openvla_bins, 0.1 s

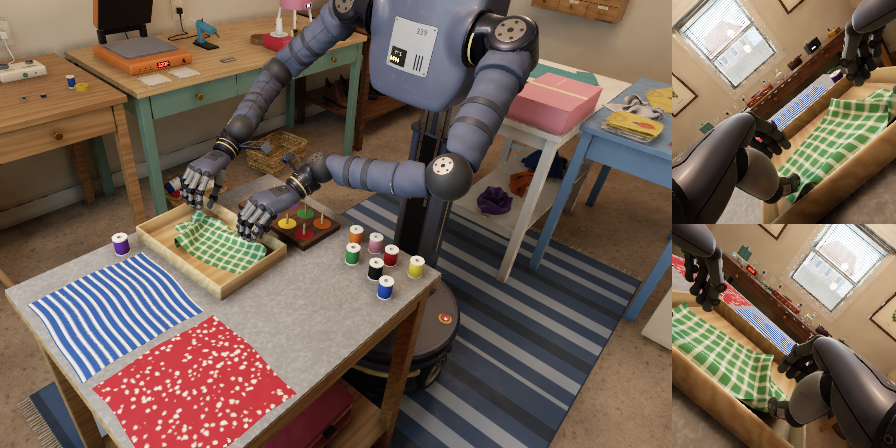R -327 -50 1183, -26 95 17, -35 7 -93, 35, tips 15 22 124, 21 72 125, 4 72 125, -12 72 122, -28 74 109. L -195 19 1104, -42 86 28, 66 8 75, 35, tips 15 -22 124, 21 -71 126, 4 -72 126, -13 -72 122, -28 -74 109. Base. Camera 1525, 7 -80 -59

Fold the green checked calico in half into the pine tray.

131 122 126 128 128 128 92 128 128 128 128 128 128 128 128 128 128 128 128 128 128 128 130 122 127 128 128 128 92 128 128 128 128 128 128 128 128 128 128 128 128 128 128 128 128 128 128
